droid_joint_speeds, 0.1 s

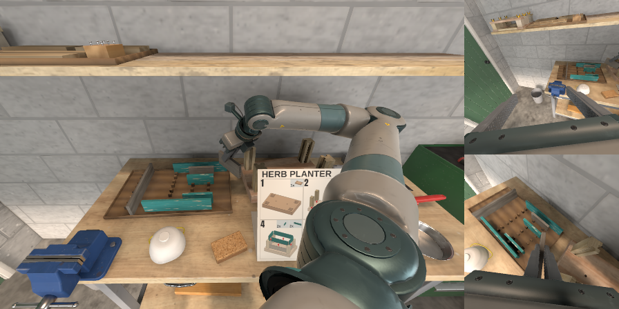R joints 85 90 -74 139 -109 80 59, 480 -458 1100, 53 -8 -85, -16 -99 0, 11. L joints 114 85 -34 140 120 -91 -136, 332 328 1397, 76 -34 -55, -42 -91 -2, 128. Torso joints 748. Base. Head -49 35. Camera 110 -66 1491, 54 -61 -57, -75 -66 0

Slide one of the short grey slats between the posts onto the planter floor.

[-0.02, 0.08, 0.08, -0.09, -0.08, 0.32, 0.46, 1.00, 0.00, 0.00, 0.00, 0.00, 0.00, 0.00, 0.00, 0.00, 0.000, 0.000, 0.000, 0.00, 0.00, 0.00]
